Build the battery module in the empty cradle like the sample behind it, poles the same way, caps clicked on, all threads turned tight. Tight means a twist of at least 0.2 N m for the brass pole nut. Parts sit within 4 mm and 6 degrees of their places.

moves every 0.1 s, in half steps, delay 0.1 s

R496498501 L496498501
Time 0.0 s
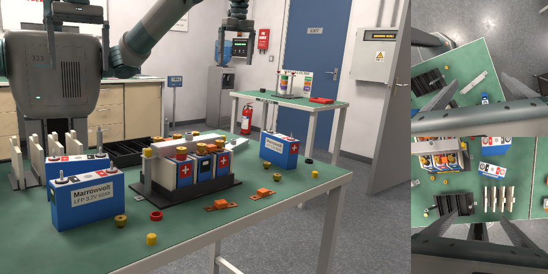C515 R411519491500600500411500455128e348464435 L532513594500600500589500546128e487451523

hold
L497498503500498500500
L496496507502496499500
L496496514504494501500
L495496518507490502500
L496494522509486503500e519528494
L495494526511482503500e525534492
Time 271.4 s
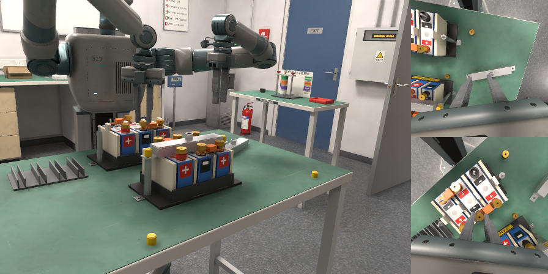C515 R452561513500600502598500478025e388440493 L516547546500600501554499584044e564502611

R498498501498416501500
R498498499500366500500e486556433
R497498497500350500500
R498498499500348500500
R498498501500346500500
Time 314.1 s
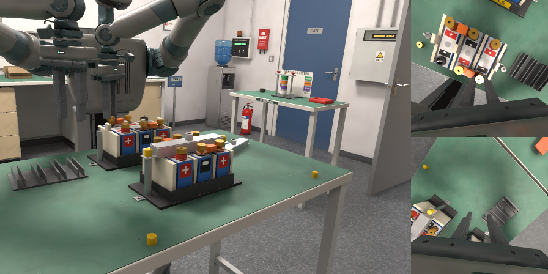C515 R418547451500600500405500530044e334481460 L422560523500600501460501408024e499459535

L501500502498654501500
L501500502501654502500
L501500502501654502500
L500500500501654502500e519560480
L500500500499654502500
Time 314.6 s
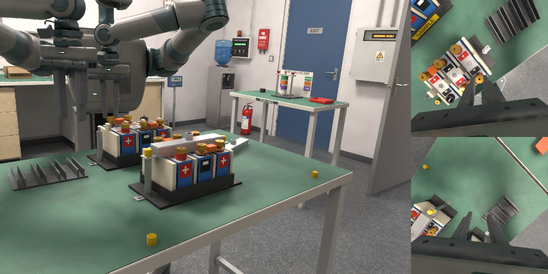C515 R418547451500600500405500530044e334481460 L423560524501600501400501493023e503472529

L498500501499654502500
L498500501501654502500
L498500501501654502500
L498500501501654502500e509554487
L497500503501654502500
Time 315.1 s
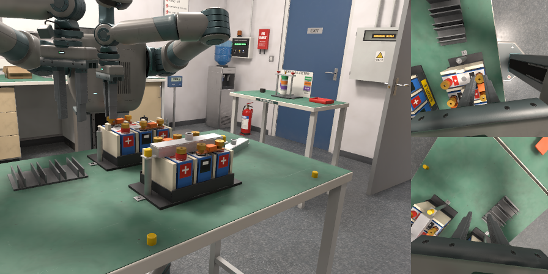C515 R419547451500600500405500530044e334481460 L423560523501600500450500587023e506483526

L497500503501652502500
L497500503501650502500
L497500503501648502500
L497500505501648502500e504546493
L497500505500648500500
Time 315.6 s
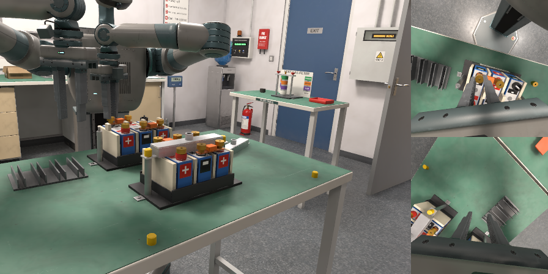C515 R418547451500600500405500530044e334481460 L423560523501600500554500584023e507493523

L497500505500648500500
L497500505500646500500
L498500507502646499500
L498500507502646499500
L500500506502648499500e498540494
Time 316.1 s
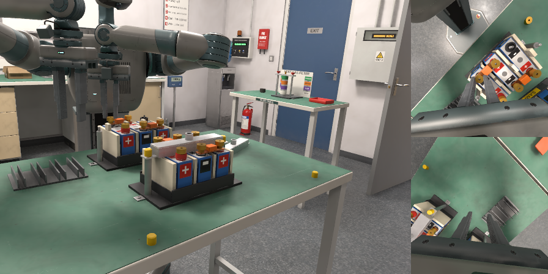C515 R418547451500600500405500530044e334481460 L422560523500600499600500495023e506501521

L500500506500648500500
L500500506500648500500
L500500506500604500512e507502502
L502500506500516500500e507466508
L501500504500428500500
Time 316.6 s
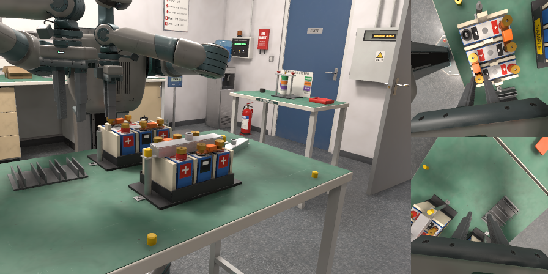C515 R418547451500600500405500530044e334481460 L422561523500600500547500412025e505508520

L501498502500374500500e510450512
L501498502501356502500
L501496502501354502500
L501498504501352502500
L501498504500352500500e503456511
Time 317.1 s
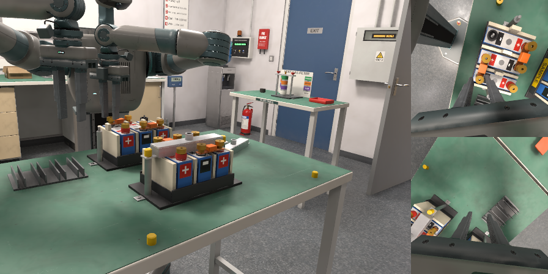C515 R418547451500600500405500530044e334481460 L422561523500600500594500466035e507498522

L501498504500352500500
L501498502500352500500
L501498502500352500500
L501498502500352500500e500458513
L501498504500354500500
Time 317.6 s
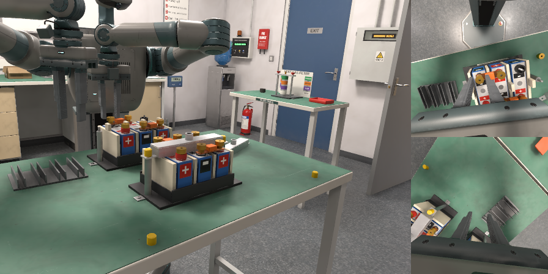C515 R418547451500600500405500530044e334481460 L422561523500600500575500566035e506489524

L499498504498354501500
L499498504498352501500e498456515
L501498502498350501500
L501498502501348502500e495450518
L501498502501346502500
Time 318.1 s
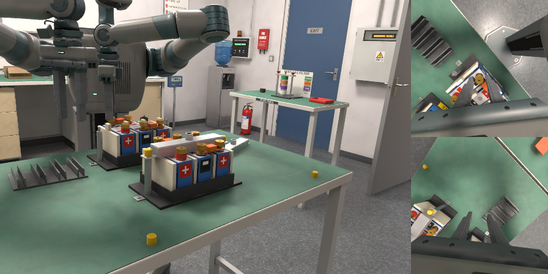C515 R418547451500600500405500530044e334481460 L422561523501600500478500598035e505478527

L501498502500346500500
L501498504500346500500
L501498504500346500500e484444524
L501498504498346501500
L501498504498344501500
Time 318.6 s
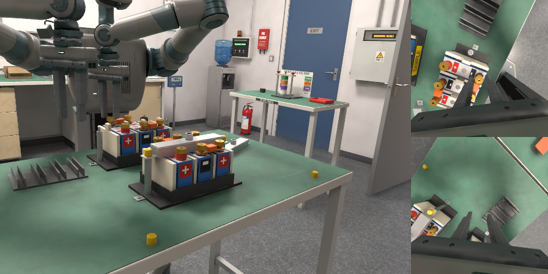C515 R418547451500600500405500530044e334481460 L422561523500600501403500523035e502467531

L499498502500344500500
L501498502500346500500
L501498502500382500500e473452523
L501498502500430500500
L501498504500472500500
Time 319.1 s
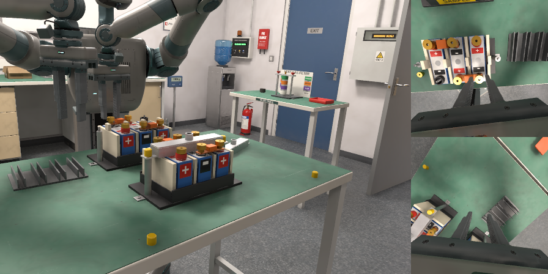C515 R418547451500600500405500530044e334481460 L422561523500600500434500425035e497454537

hold
hold
hold
hold
L499498502500548500465
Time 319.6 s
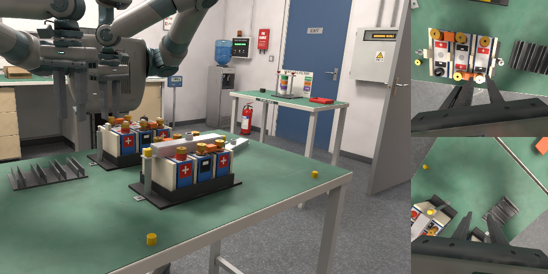C515 R418547451500600500405500530044e334481460 L422561523500600501444500417035e496453538

L501498502500594500500
L501500502500630500500
L501500502500642500500
L501500502500644500500e528560475
L501500502500644500500
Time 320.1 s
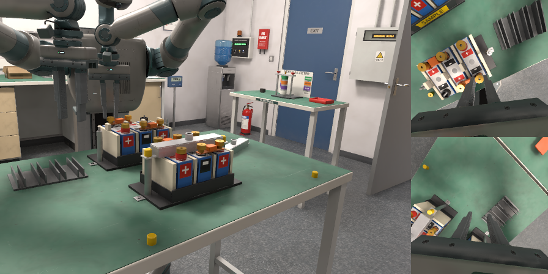C515 R418547451500600500405500530044e334481460 L422560524501600501403501475025e500461534

L501500502501644502500
L498500501501644502500
L498500501501646502500e519558480
L498500501499646502500
L498500501499644502500
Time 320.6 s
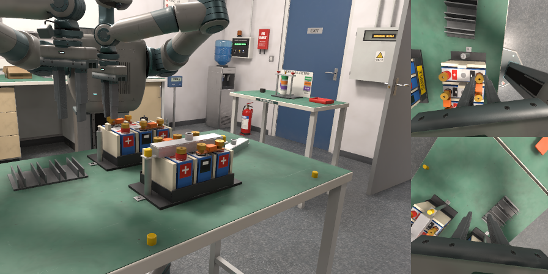C515 R419546451500600500405500530044e334481460 L423561523501600501430501571025e503472529

L497500503501644502500
L497498503501644502500
L497498503501646502500e509552487
L497498503501646502500
L497498503501646502500
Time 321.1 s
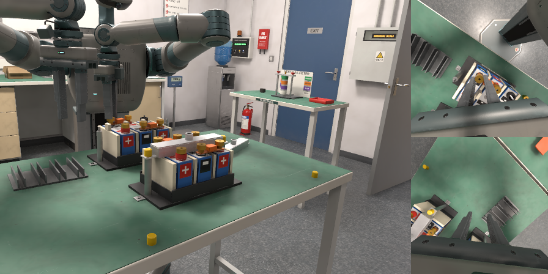C515 R418547451500600500405500530044e334481460 L423561523501600499526500597025e506483526

L497498505500644500500
L497498505500642500500e505546490
L497498505502626499500
L497498505502610499500
L497498505502598499500
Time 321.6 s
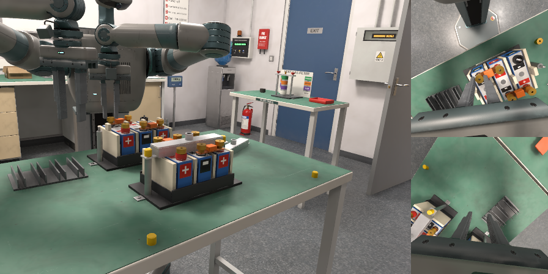C515 R418547451500600500405500530044e334481460 L423561523500600499595500531025e507492524

L501498502500494500500
hold
L500498500498450501500
hold
hold
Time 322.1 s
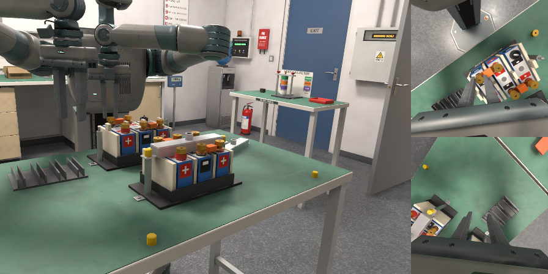C515 R418546451500600500405500530044e334481460 L422561523500600500597500525024e506494523

L500498500498508501500
L500498500498518501500
L500498500498518501500
hold
L501498502500504500500
